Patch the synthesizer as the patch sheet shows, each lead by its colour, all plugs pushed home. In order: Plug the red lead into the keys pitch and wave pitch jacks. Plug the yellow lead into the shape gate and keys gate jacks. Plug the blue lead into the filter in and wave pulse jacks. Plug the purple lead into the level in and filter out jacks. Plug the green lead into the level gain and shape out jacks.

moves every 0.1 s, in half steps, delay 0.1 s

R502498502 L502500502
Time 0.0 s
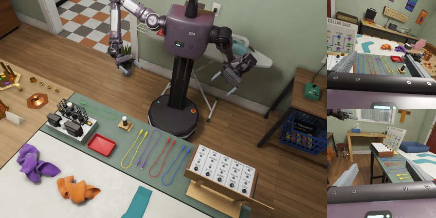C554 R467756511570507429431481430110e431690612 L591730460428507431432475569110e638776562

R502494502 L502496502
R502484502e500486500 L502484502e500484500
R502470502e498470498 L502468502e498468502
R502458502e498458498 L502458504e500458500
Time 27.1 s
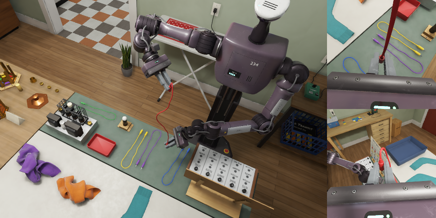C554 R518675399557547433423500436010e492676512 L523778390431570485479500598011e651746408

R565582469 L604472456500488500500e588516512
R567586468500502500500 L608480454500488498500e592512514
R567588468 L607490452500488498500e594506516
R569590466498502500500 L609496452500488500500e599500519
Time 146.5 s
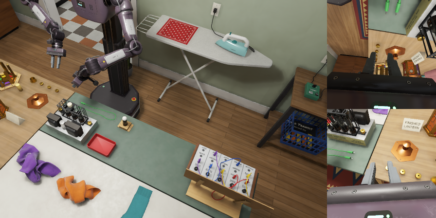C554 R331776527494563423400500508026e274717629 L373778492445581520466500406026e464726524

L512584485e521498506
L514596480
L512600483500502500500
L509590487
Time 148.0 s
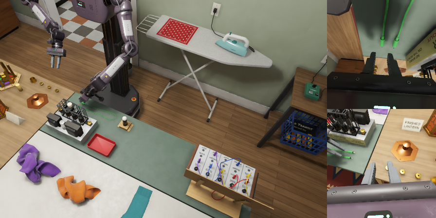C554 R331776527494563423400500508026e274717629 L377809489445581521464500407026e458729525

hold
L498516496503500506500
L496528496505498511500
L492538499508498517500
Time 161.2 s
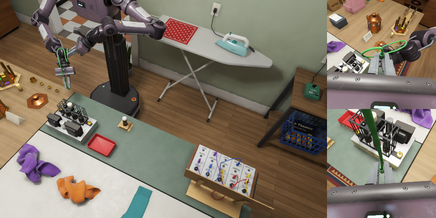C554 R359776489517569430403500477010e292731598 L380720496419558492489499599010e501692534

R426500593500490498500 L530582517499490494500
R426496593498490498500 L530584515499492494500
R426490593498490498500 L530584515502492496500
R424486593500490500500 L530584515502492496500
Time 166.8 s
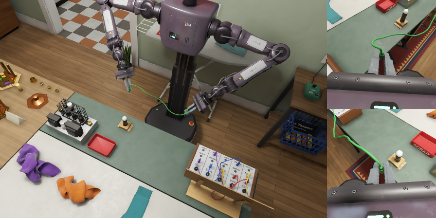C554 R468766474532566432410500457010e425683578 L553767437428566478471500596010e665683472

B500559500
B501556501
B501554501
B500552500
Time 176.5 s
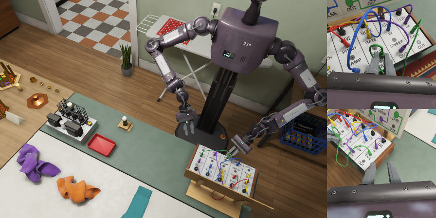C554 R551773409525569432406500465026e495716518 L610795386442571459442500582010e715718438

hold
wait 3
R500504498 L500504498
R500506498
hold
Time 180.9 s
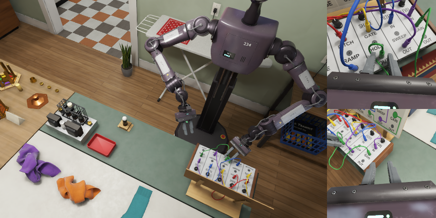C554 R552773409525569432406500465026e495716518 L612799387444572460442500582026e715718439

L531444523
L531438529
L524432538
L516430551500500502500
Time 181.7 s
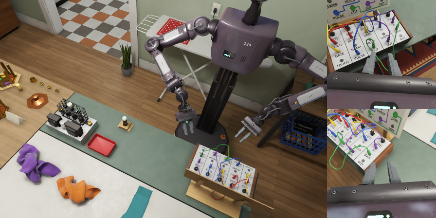C554 R552773409525569432406500465026e495716518 L621770406443571459442500581026e729690442

L497490508
L496500498
hold
hold
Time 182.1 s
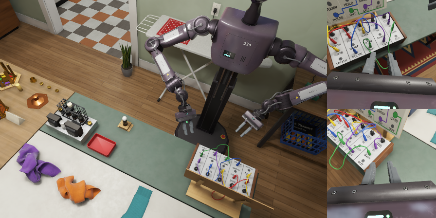C554 R552773409525569432406500465026e495716518 L620768408443571459442500581026e729689442

hold
hold
hold
hold
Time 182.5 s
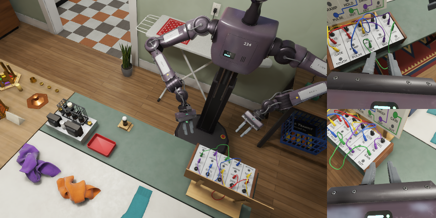C554 R552773409525569432406500465026e495716518 L620768408442571459442500581026e729689442

hold
hold
hold
hold
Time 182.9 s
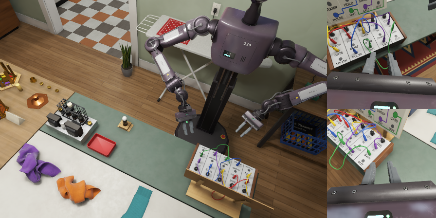C554 R552773409525569432406500465026e495716518 L620768408442571459442500581026e729689442

done
